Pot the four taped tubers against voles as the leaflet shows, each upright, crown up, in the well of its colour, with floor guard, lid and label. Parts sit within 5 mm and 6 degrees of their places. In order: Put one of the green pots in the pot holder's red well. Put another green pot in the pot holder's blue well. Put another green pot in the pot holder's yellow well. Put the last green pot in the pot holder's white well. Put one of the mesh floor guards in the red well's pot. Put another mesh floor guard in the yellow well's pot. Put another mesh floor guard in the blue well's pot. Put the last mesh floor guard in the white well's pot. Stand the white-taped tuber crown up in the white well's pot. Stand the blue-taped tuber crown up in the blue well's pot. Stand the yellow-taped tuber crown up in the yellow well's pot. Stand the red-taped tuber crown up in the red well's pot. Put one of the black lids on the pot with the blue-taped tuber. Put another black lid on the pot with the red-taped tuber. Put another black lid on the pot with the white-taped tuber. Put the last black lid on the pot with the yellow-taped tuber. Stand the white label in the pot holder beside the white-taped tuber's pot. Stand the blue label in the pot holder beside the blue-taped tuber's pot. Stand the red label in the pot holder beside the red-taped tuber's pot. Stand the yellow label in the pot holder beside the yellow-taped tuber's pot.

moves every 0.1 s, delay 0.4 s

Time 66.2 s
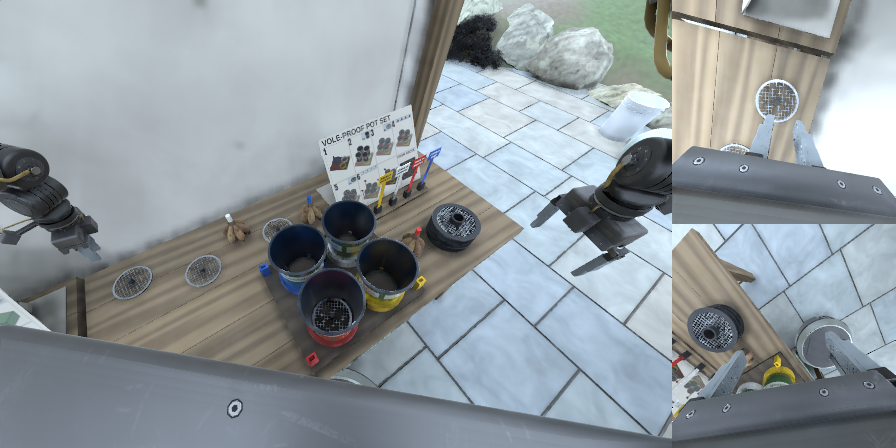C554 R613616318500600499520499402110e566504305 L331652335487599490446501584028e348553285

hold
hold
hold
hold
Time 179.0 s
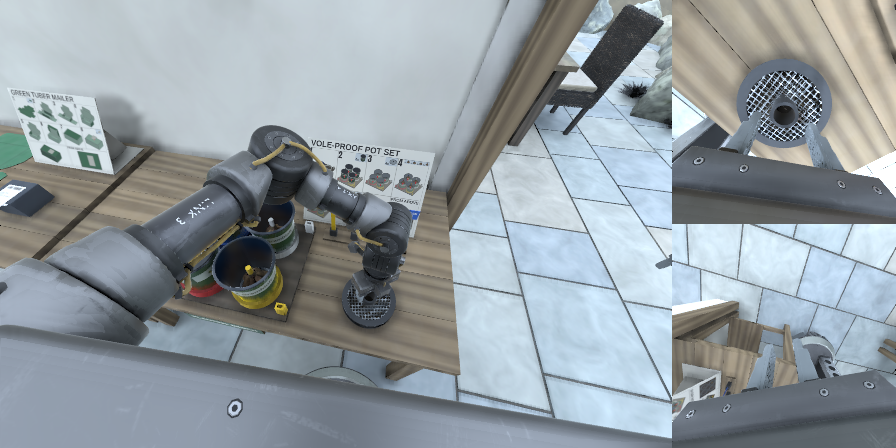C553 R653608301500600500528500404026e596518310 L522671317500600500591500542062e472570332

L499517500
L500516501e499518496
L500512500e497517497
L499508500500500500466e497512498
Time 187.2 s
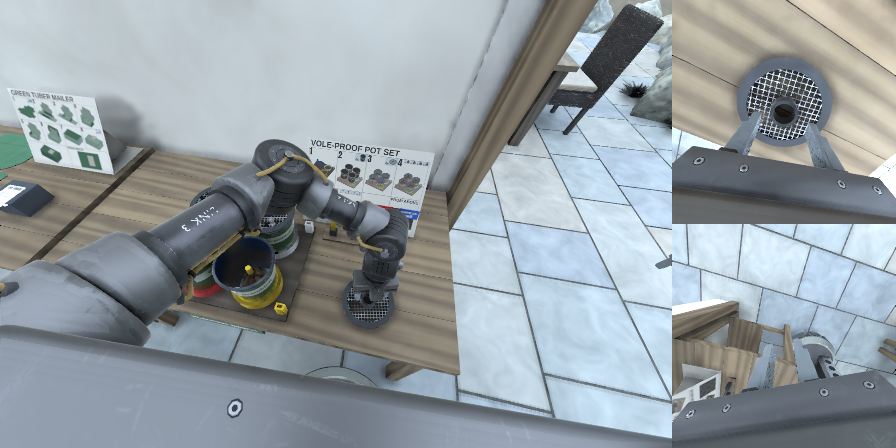C553 R653608301500600500528500404026e596518310 L522677317500600500600500505062e472576331

L499522501501501500500e497524494
L499517501e498519495
L500510500500500500500
hold
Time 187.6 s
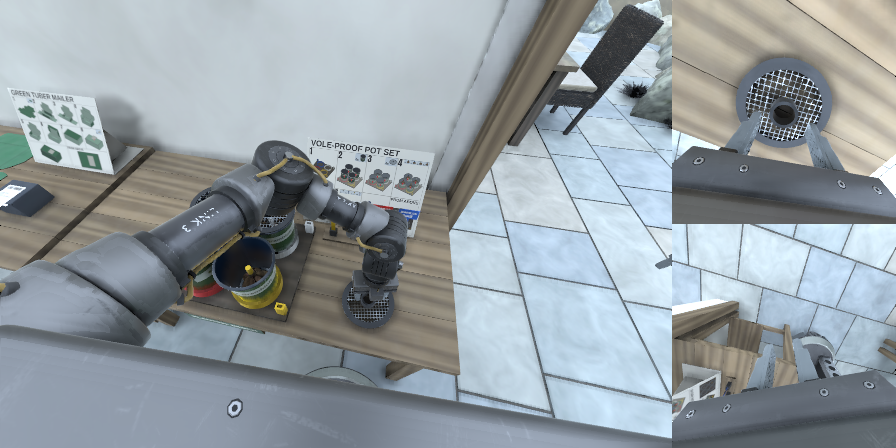C553 R653608301500600500528500404026e596518310 L522679317500600500600500505062e472577331

L500500499
L500500499500500500466
hold
L499501500
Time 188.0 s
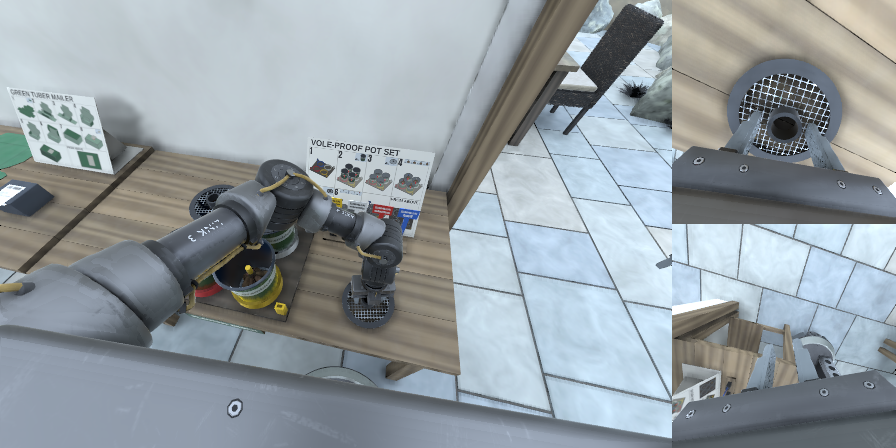C553 R653608301500600500528500404026e596518310 L522686317500600500600500504062e472584329

hold
L500500500
hold
hold
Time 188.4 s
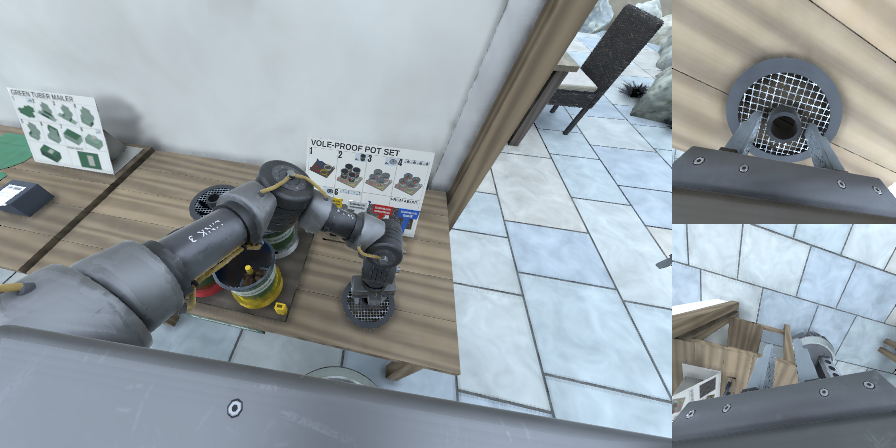C553 R653608301500600500528500404026e596518310 L522686317500600500600500504057e472585329

hold
L499487500
L498472500
L493457501
L486450502
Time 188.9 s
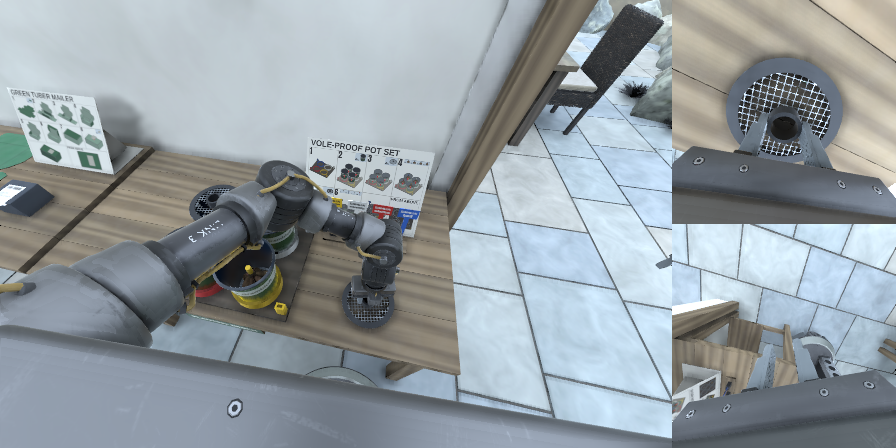C553 R653608301500600500528500404026e596518310 L522686317500600500600500504043e472585329

L478450503
L470452504500500500500e475456516
L463458505e469452515
L458461506
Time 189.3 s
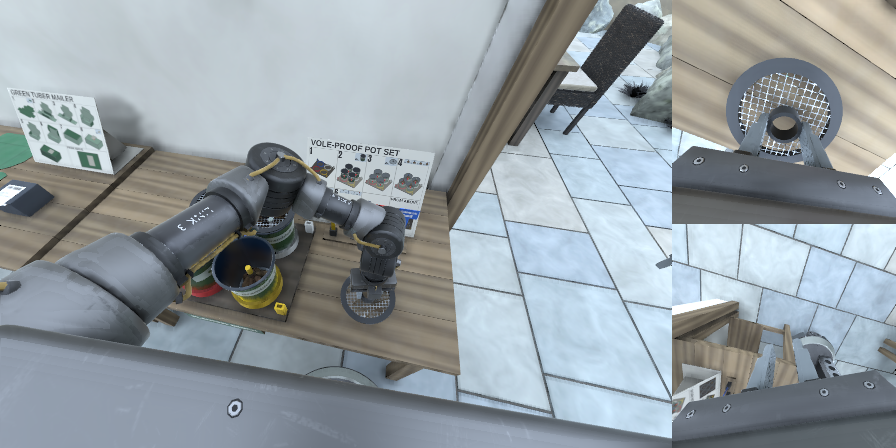C553 R653608301500600500528500404026e596518310 L520673317500600500600500504043e469578332

L454466506
L451469507
L449473507
L448476507e448469500
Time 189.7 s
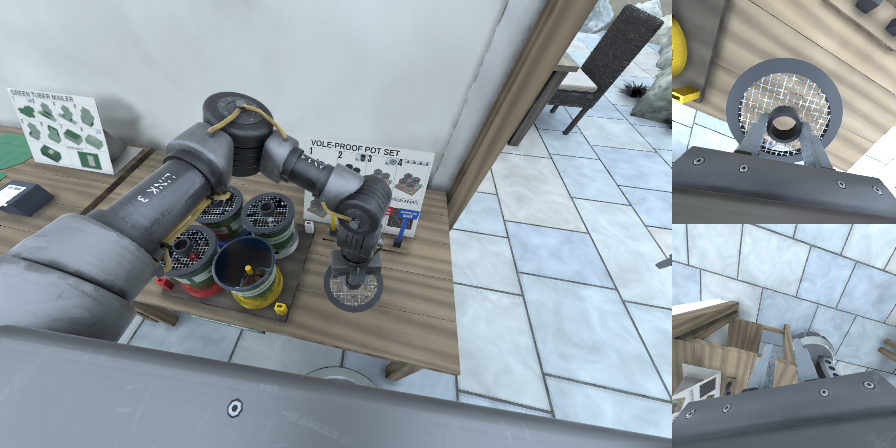C553 R653608301500600500528500404026e596518310 L507654319501600501600499504043e458560339

L447479507e450465495
L447480507e447472491
L446482507e440481488
L445484507e438487484
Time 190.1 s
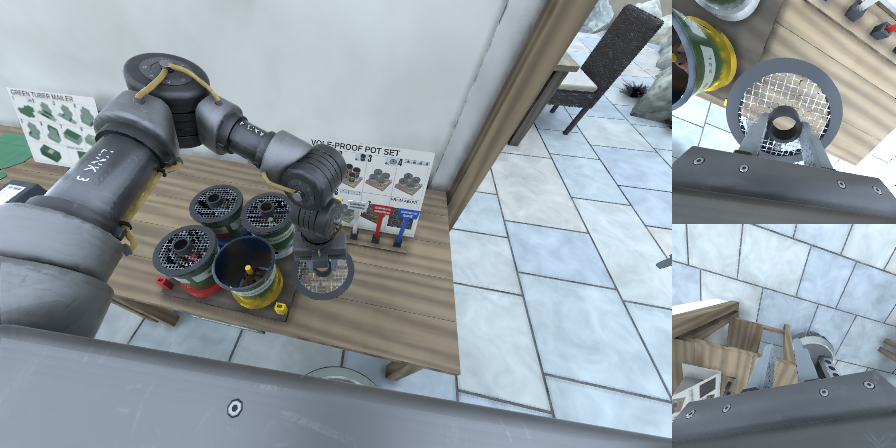C553 R653608301500600500528500404026e596518310 L486641322501600501600499504043e438549342

L444487508e439491479
L445492508e440496476
L449502507e447504476
L457511506e458511479
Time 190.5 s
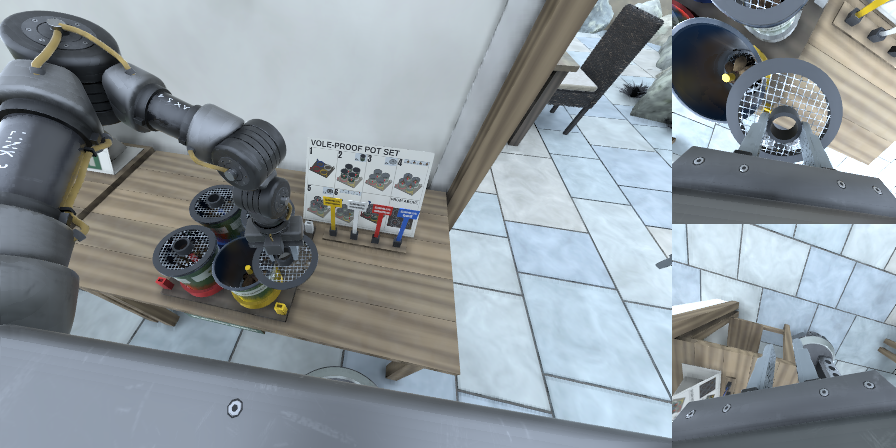C553 R653608301500600500528500404026e596518310 L464633325501600501600499504043e414537339

L472519503e475516488
L488521502e490516497
L497514501
hold
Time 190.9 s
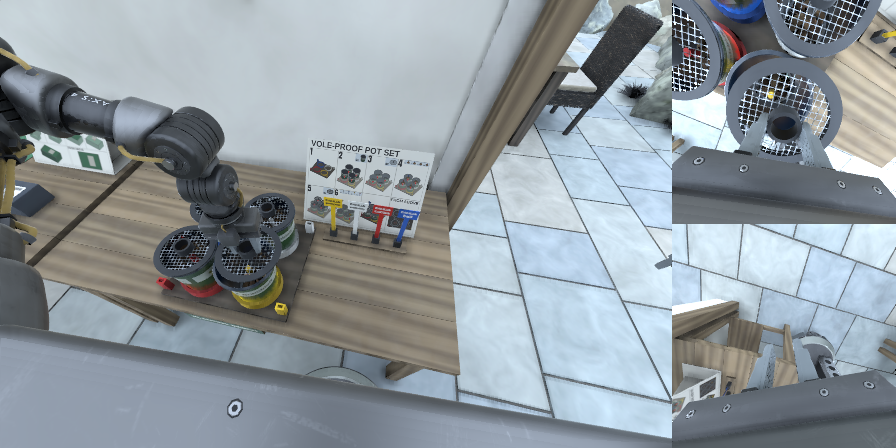C553 R654609301500600500528500404026e596518310 L442632328501600500600499504043e389536329

L501500500
hold
L500501499
L501508500
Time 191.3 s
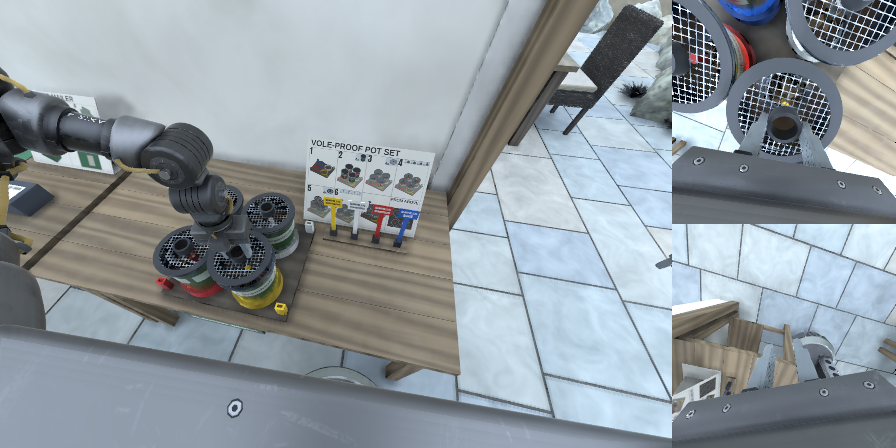C553 R653608301500600500528500404026e596518310 L436638329500600500600500504043e382542326

L503515500
L502516500
L500513500
L500507500
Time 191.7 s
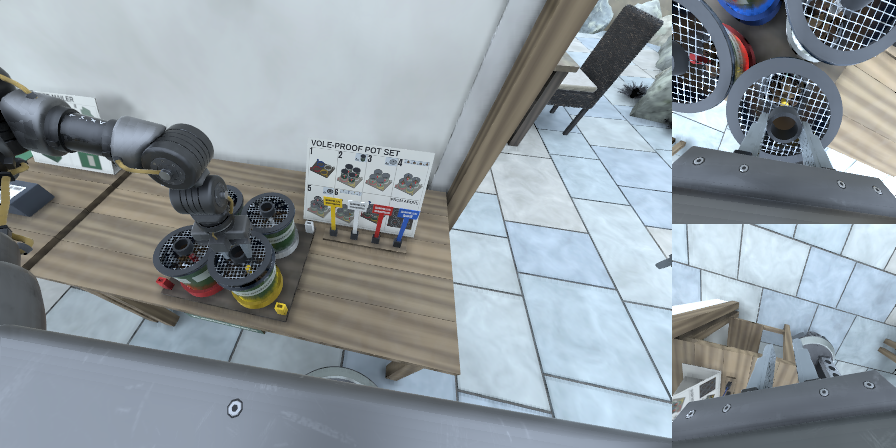C553 R653608301500600500528500404026e596518310 L436639329500600500600500504043e382542326

L500503499
hold
hold
L500500500
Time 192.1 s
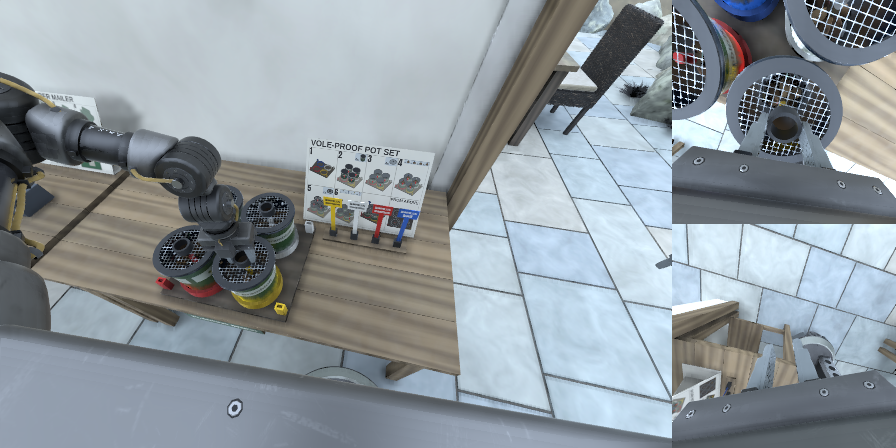C553 R653608301500600500528500404026e596518310 L437645329500600500600500504043e383547328

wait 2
L500500500
L500500500500500500515
L500500500500500500513
hold
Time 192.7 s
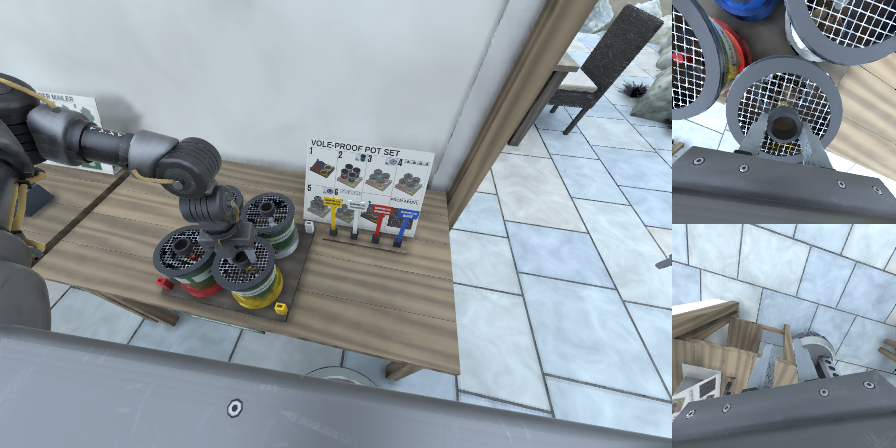C553 R653608301500600500528500404026e596518310 L437645329500600500600500504043e384547328

hold
L500499500
L500490500
L501478500500500500468
L508467504500496500500
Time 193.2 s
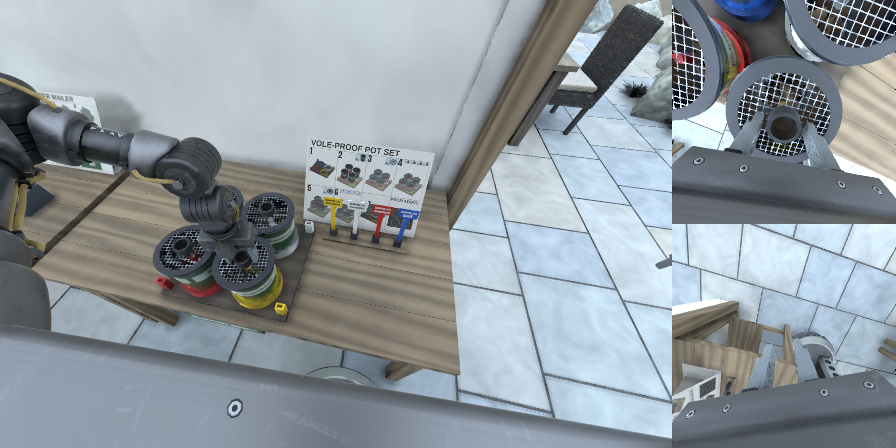C553 R653608301500600500528500404026e596518310 L437645329500600500600500504056e384547328

L518461510499491500500
L530463517499485500500
L540471523500480500500e537476514
L545480527500478500500e543481516
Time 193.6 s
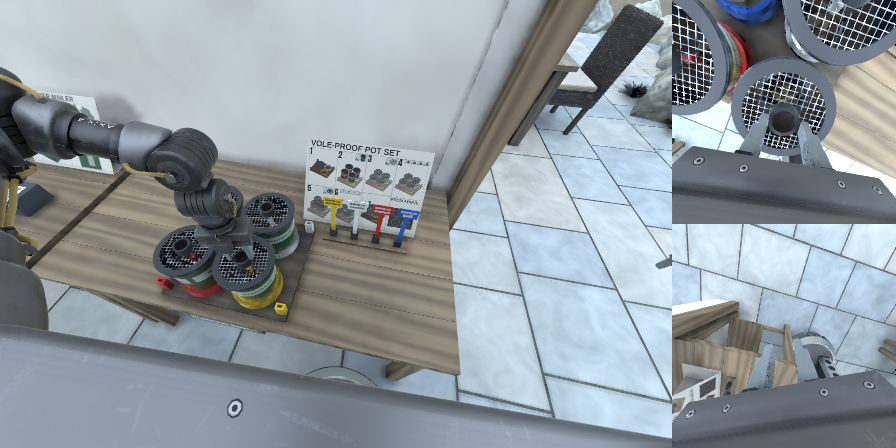C553 R653608301500600500528500404026e596518310 L437639329500600500600500505035e383544327

L547485528500477500500
L549489528500476500500
L548492527500476500500e550489511
L548494528500476500500e551489508
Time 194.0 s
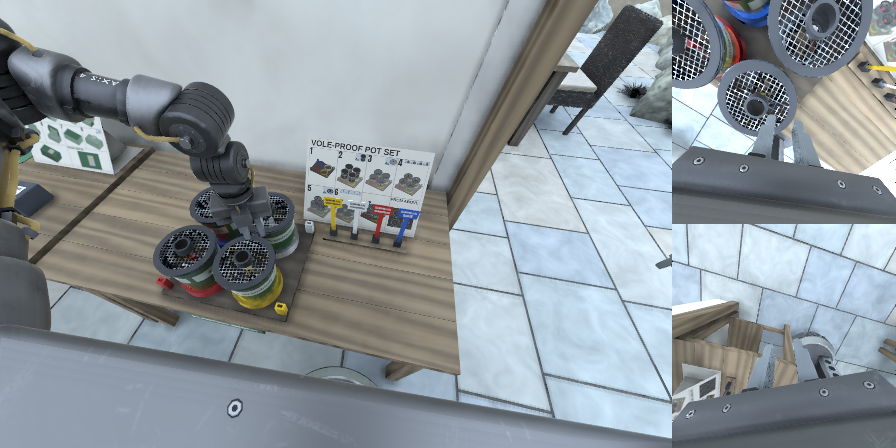C553 R653608301500600500528500404026e596518310 L451625337500600500596500529024e393533331

L549494529501475500500e551496507
L549497529501475499500e550505506
L548499529500476499500
L547503529500476500500
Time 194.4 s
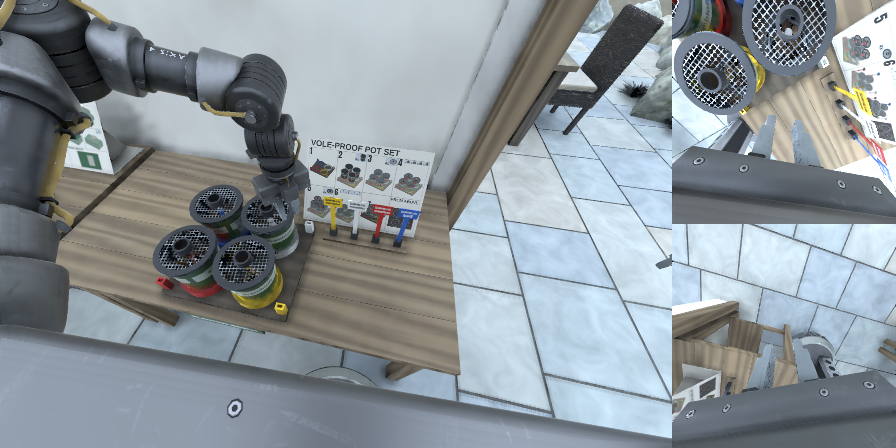C553 R653608301500600500528500404026e596518310 L471620349500600500580500560024e414528336

L548507529501476500500
L545516526501478500500
L539524523501481500500
L525527516501487500500
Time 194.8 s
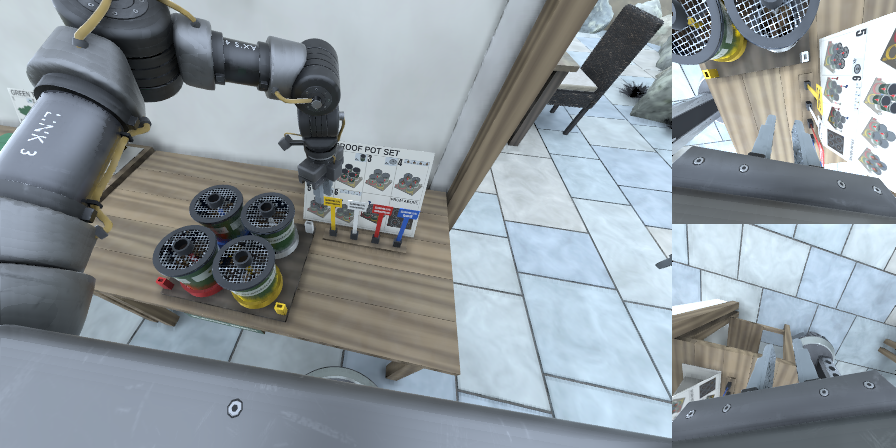C553 R653608301500600500528500404026e596518310 L492619362500600499553501585024e436529339

L511526508501494500500
L501517503501498499500
L498508500
L498501500
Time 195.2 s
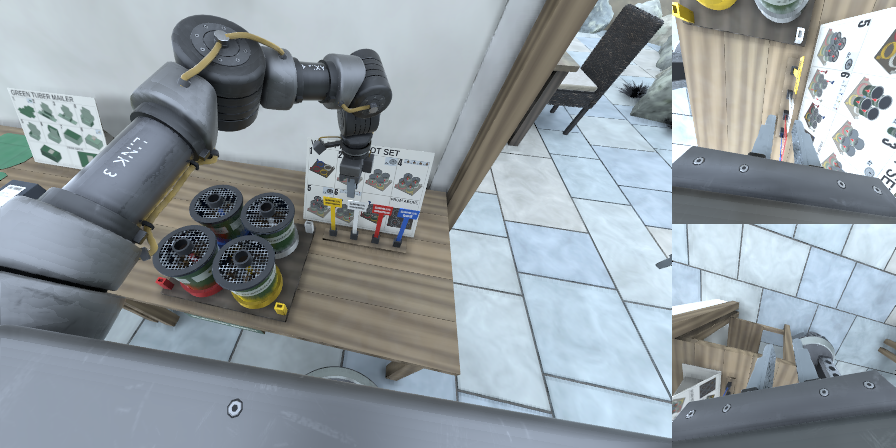C553 R653608301500600500528500404026e596518310 L510626372500600499525501597024e460538337

hold
hold
hold
L502507501
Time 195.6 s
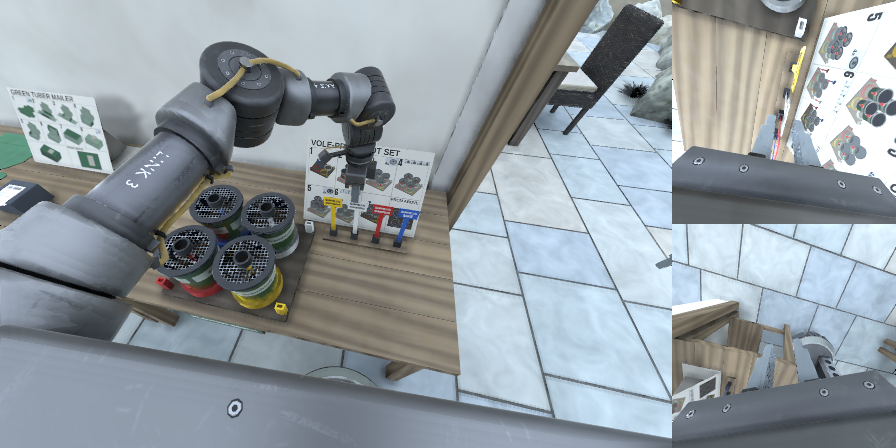C553 R654608301500600500528500404026e596518310 L512632373501600500521500598024e465544336

L504515502500500501500
L505520501
L504520501
L502517501
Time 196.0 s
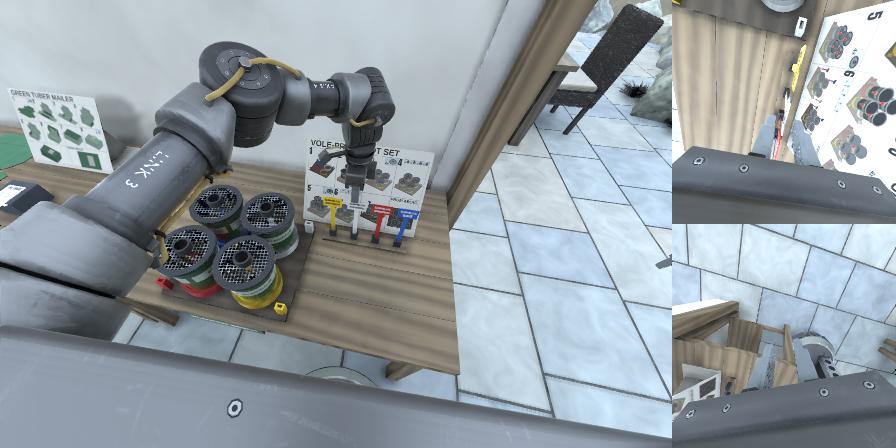C553 R653608301500600500528500404026e596518310 L512633373501600500521500598024e464544337

L500512500500500500476
L499507500
hold
hold
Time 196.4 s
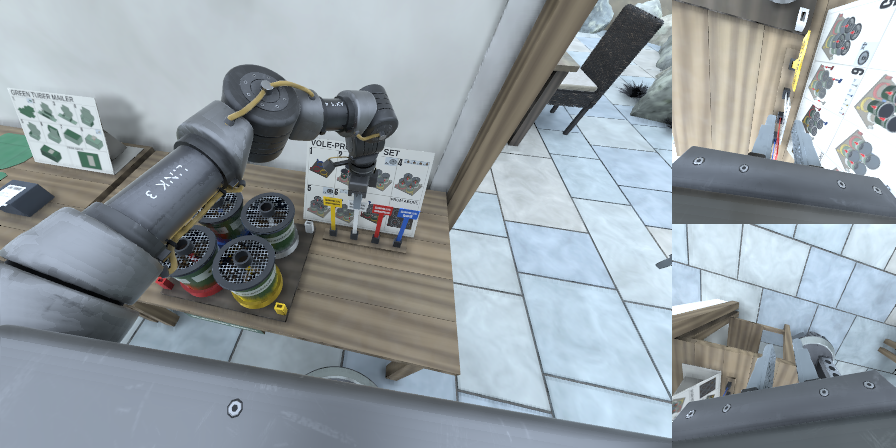C553 R653608301500600500528500404026e596518310 L513641374500600500521500598024e469550335

hold
hold
hold
L500489498
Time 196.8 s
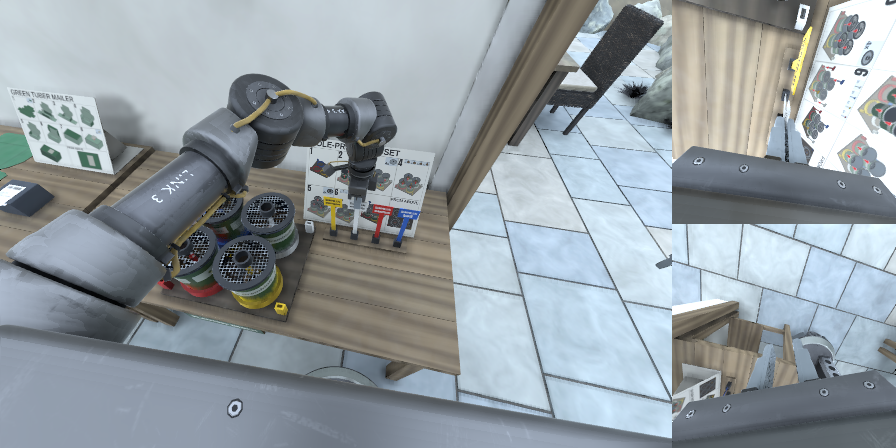C553 R653608301500600500528500404026e596518310 L514643374500600500521500598001e470553335

L500477498
L499465498
L497459495e493468500
L491460489e480465503
L481468483e469466505
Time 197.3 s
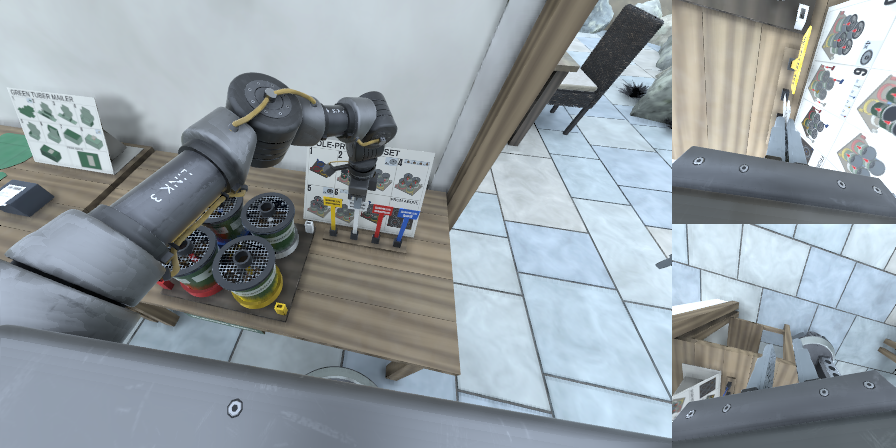C553 R653608301500600500528500404026e596518310 L514642374500600501521499598001e470552335

L468478485e458471506
L457484492
L451489501
L450493509
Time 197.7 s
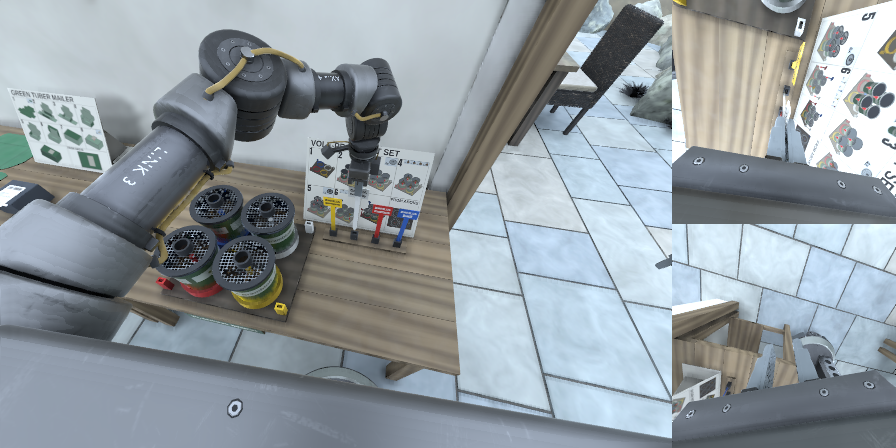C553 R653609301500600500528500404026e596518310 L512627372500600501522499598001e464540336

L452497516
L456502521
L464510524
L474517524
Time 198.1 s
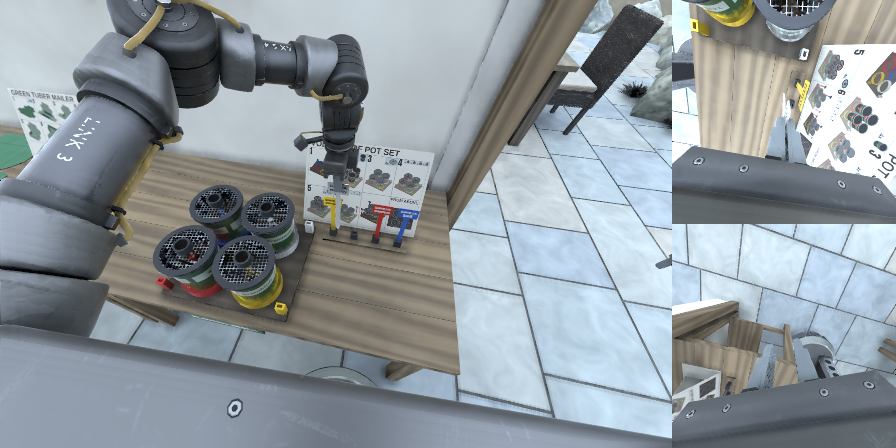C553 R653608301500600500528500404026e596518310 L496619368500600500521500598001e446530339

L486521517
L495519508500500500500
L499512501
hold
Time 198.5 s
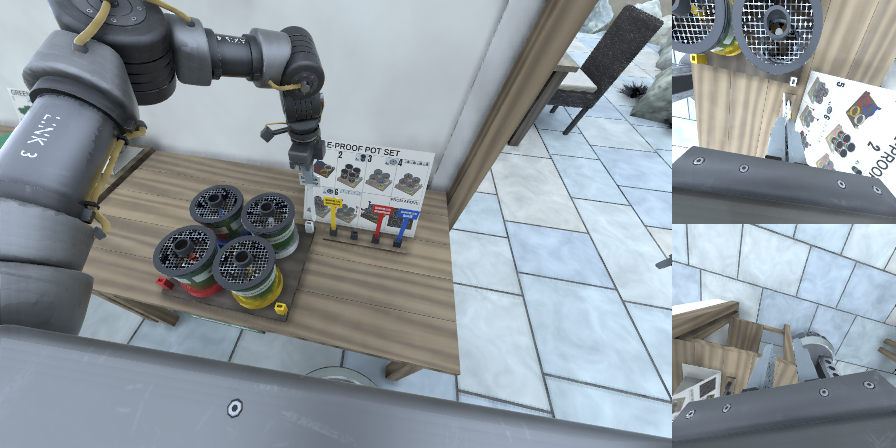C553 R653608301500600500528500404026e596518310 L478619376500600500521500598001e433531340

L500500499
hold
L500501501
L500507502
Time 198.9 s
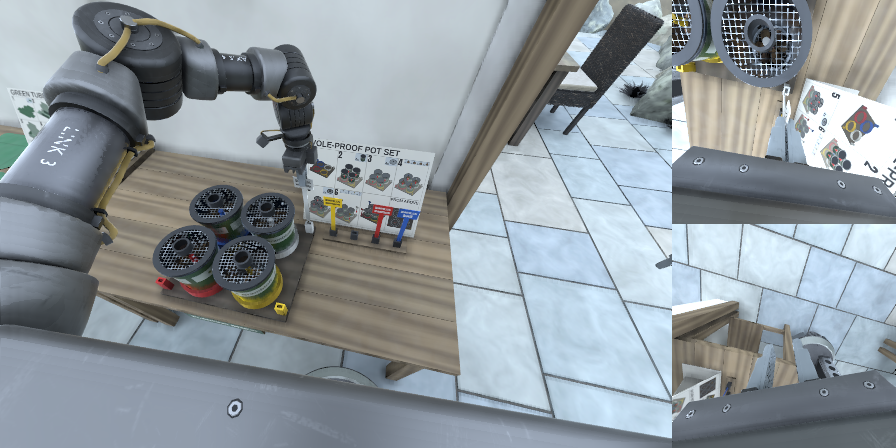C553 R653608301500600500528500404026e596518310 L474627381500600499522501598001e432536340

L500514503
L500518503
L500518502501500501500
L500518500
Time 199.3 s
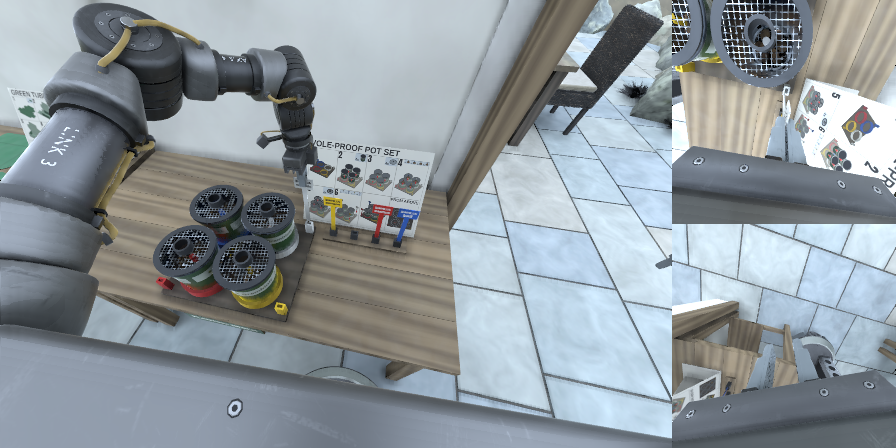C553 R653608301500600500528500404026e596518310 L474627381500600500521500598001e432536341

L500518500
L500516500
L500512500500500499500
L500507500
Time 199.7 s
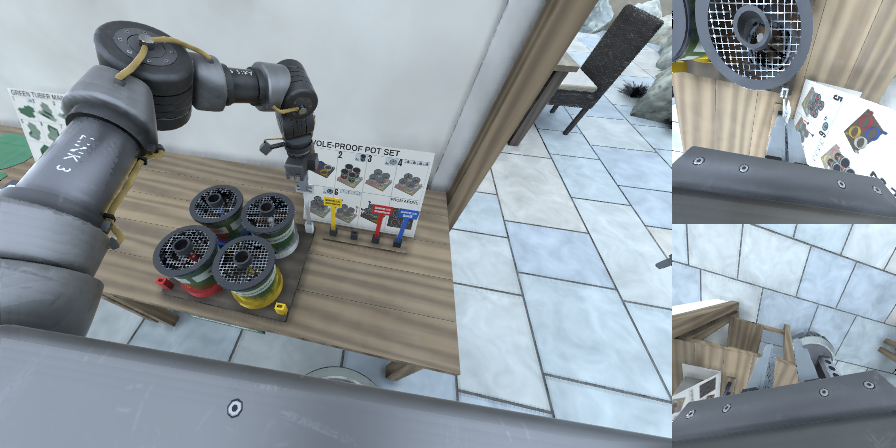C553 R653608301500600500528500404026e596518310 L474634382499600500521500598001e434541341

hold
hold
L500500500500500500519
hold
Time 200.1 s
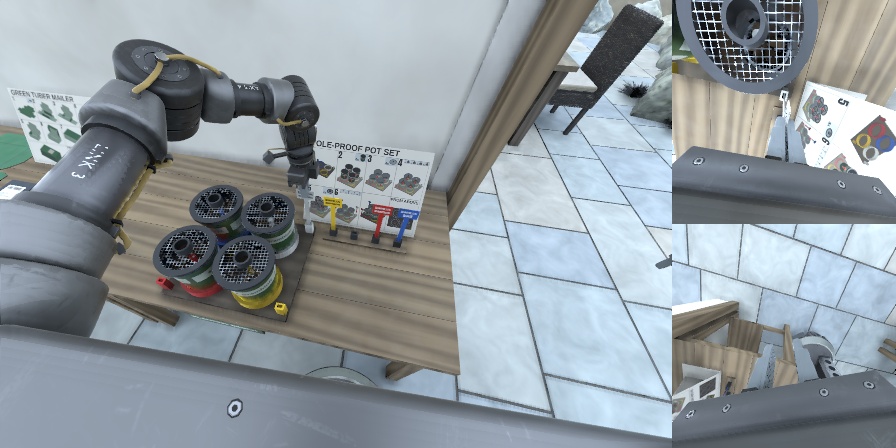C553 R653608301500600500528500404026e596518310 L474641382499600500521500598001e435546342

hold
hold
L500497500
L500487500
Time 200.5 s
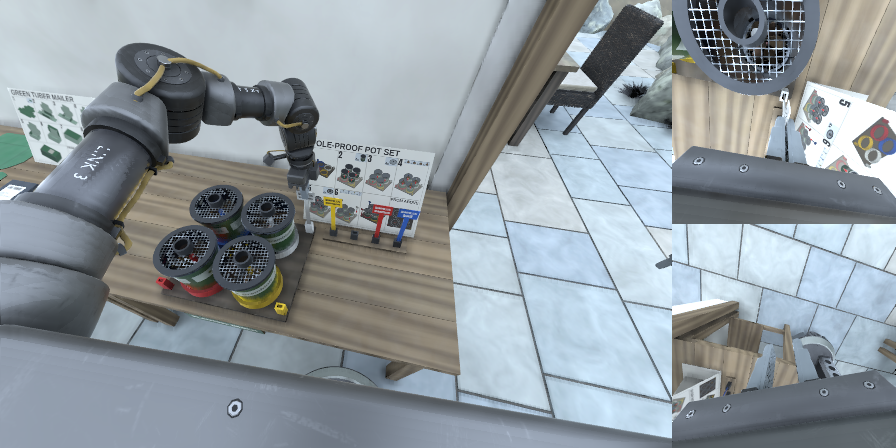C553 R653608301500600500528500404026e596518310 L474642382499600500521500598002e435546342

L501474499500500500504
L505462498
L512457497500498500500
L527465495500496500500
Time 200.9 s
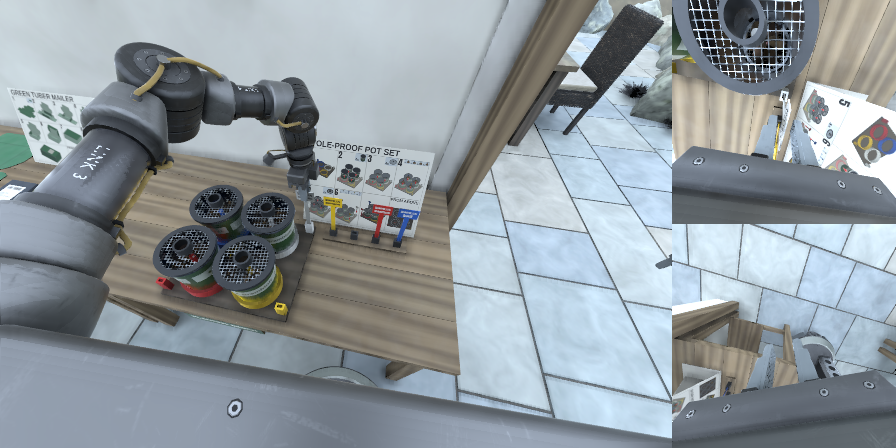C553 R653608301500600500528500404026e596518310 L474641382499600500521500598020e435546342

L541477492500494500500
L551492490500493500500
L554503490500492500500
L555509490499491500500e552510491
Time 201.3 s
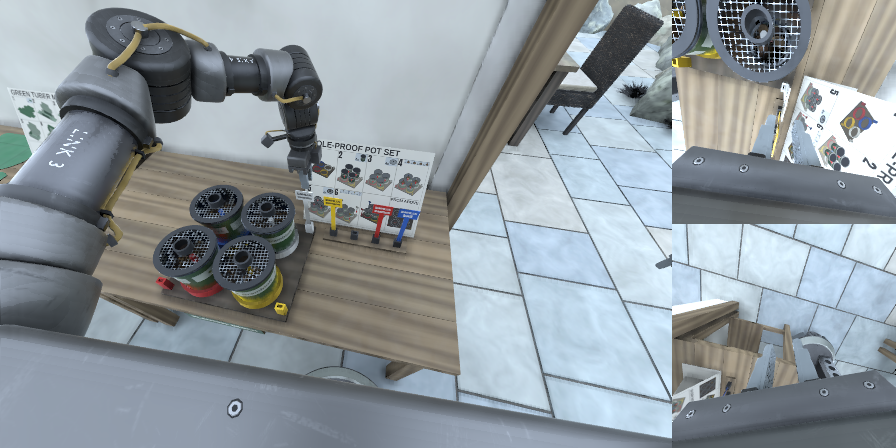C553 R653608301500600500528500404026e596518310 L478625382500600501519500598024e435537341

L553509490500492499500
L545508491500493500500
L534507493500495500500
L518503497
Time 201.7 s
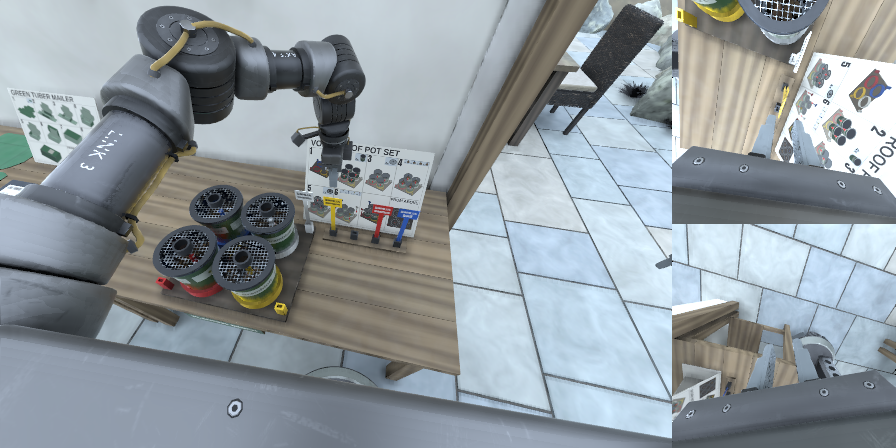C553 R653608301500600500528500404026e596518310 L499623377500600500509500600024e451537339

L506501499501499499500
hold
hold
hold
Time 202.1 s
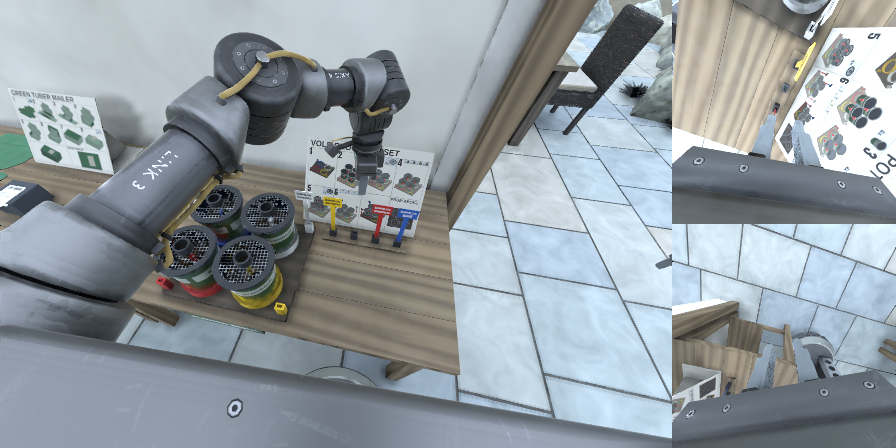C553 R653608301500600500528500404026e596518310 L516626374500600500500500600024e471542334

hold
B500500495
B500500481
R500500499 B500500463
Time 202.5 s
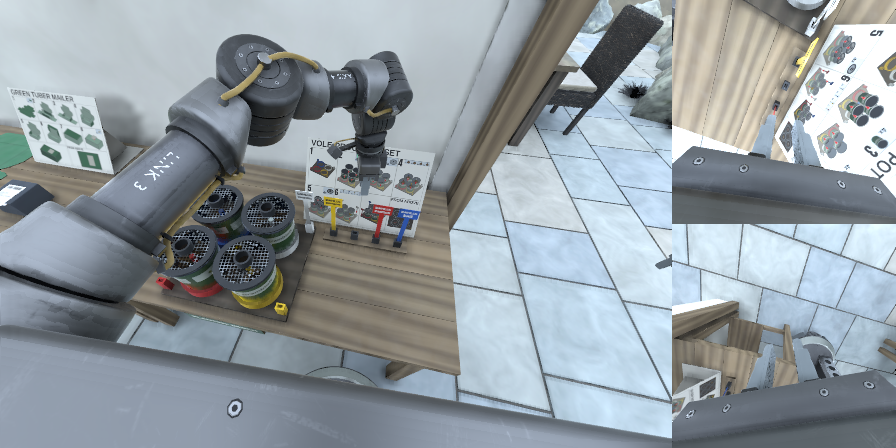C553 R654608301500600500528500404026e596518310 L517626374501600500499500600024e472542333

R502500497 L502499499 B500500448
L504499498 B500500442
B500500444
B500500456
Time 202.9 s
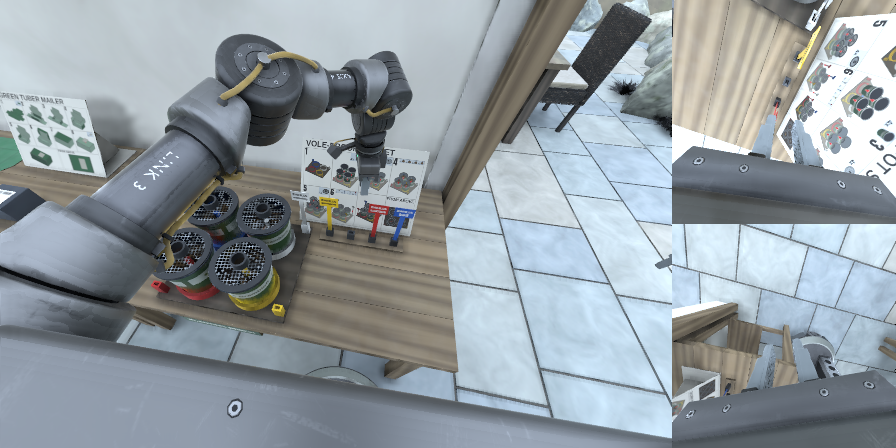C553 R654608301500600500529499404026e596518311 L517626374501600500499500600024e471542333

B500500473
R496498502 L495500502
R496499503 L495500502
hold
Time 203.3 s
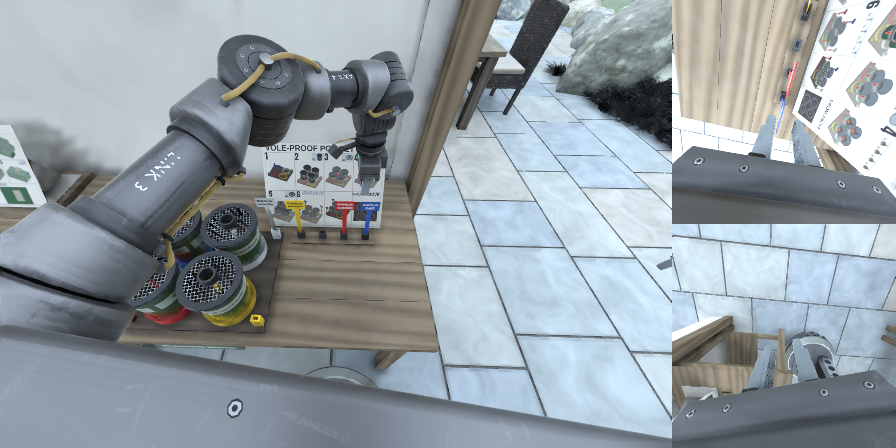C553 R653609301500600500528500404026e594518312 L517626374500600501499499600024e469542333

R500500500
hold
hold
hold
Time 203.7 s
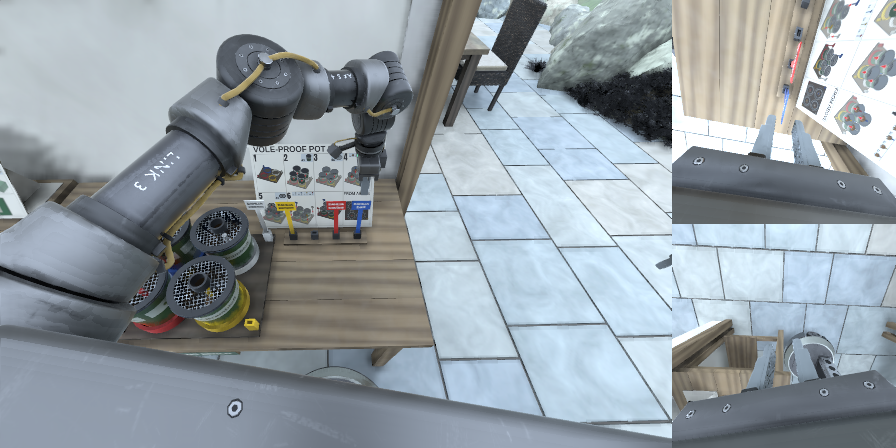C553 R654608301500600500529500404026e597518310 L517626374500600500499500600024e472542333

hold
L499496500
L499495500
L499505500e502499499
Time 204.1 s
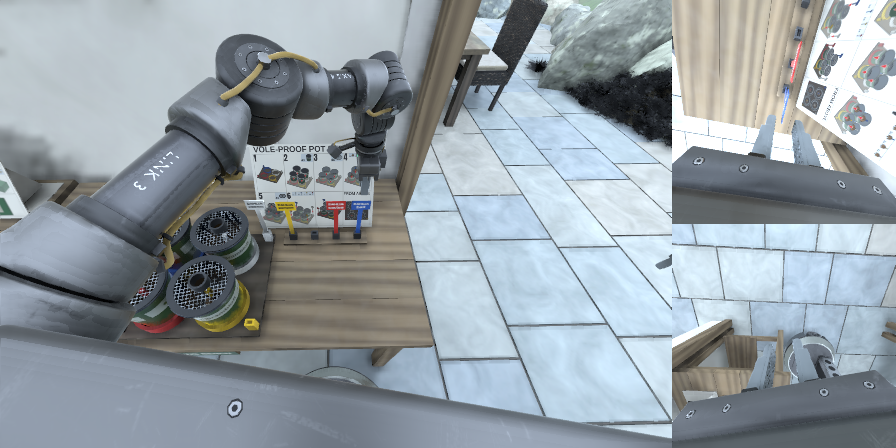C553 R653609301500600500528500404026e596518310 L517626374500600501499499600024e471542334

L500517500e502507500
L500519499e502510500
L499516500
L499508500500500500500
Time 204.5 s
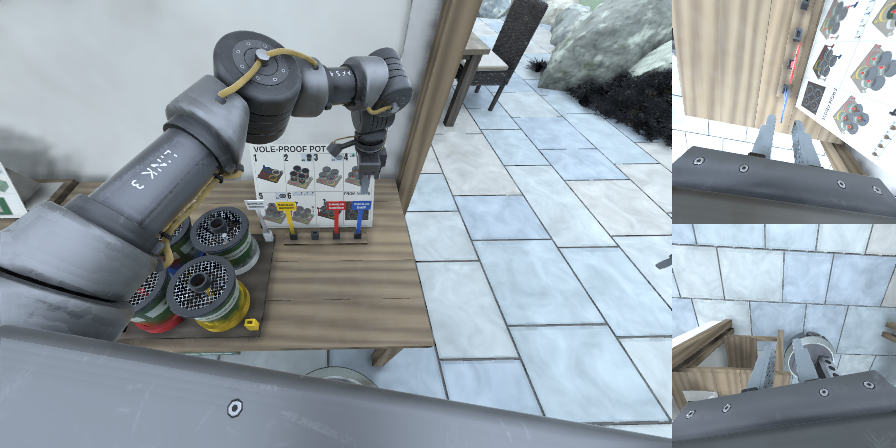C553 R653608301500600500528500404026e596518310 L516625374501600500499500600024e471541334

hold
L500500500
L500500500
L500501500
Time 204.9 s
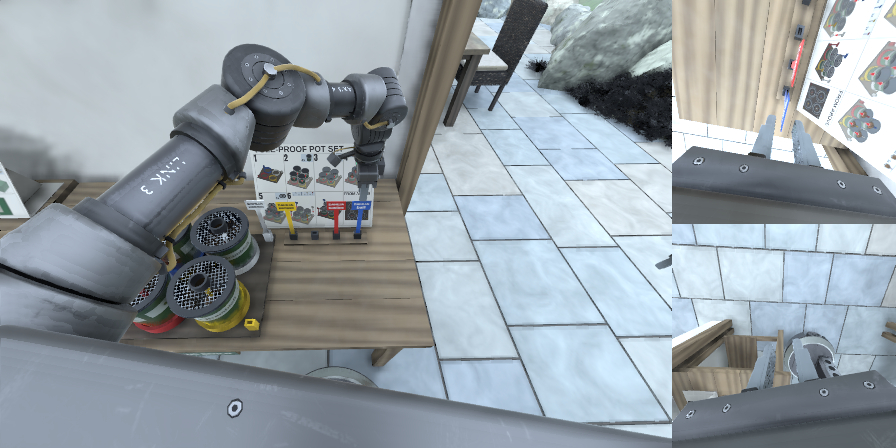C553 R653608301500600500528500404026e596518310 L516632374500600500499500600024e472544334

L500508500
L500516500
L501520500
L501520500500499500500
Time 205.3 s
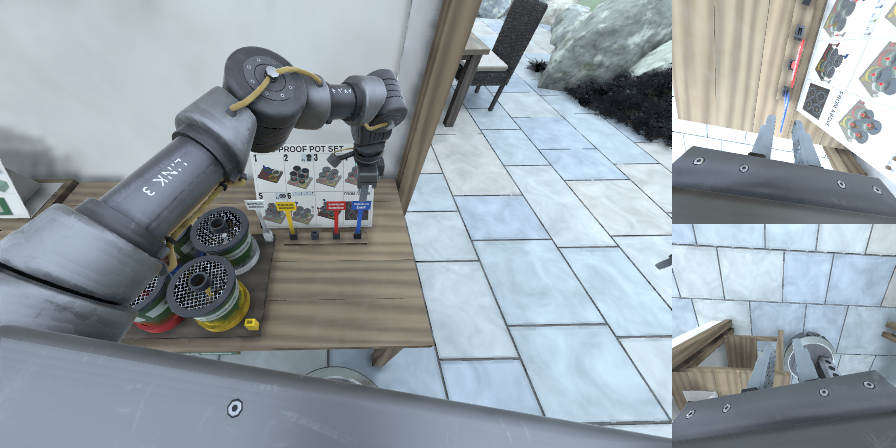C553 R653609301500600500528500404026e596518310 L516632374500600500499500600024e472545334

L500518499
L500513500500500500476
L500507500
hold
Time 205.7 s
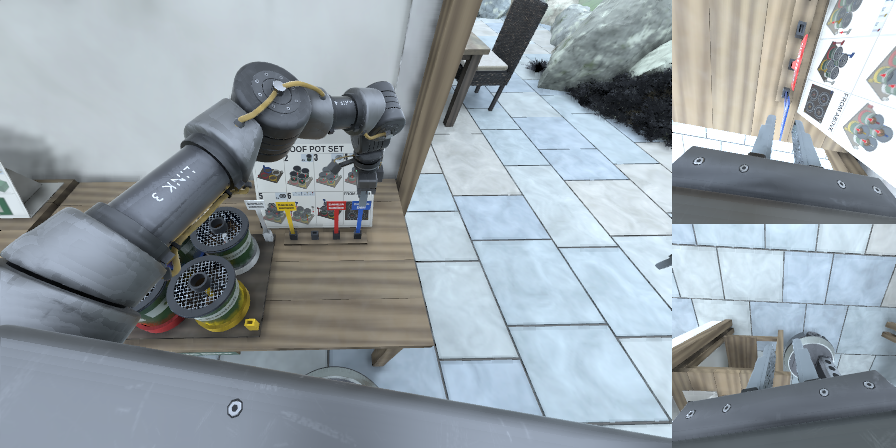C553 R653608301500600500528500404026e596518310 L517639374500600500499500600024e473549334

hold
hold
hold
hold
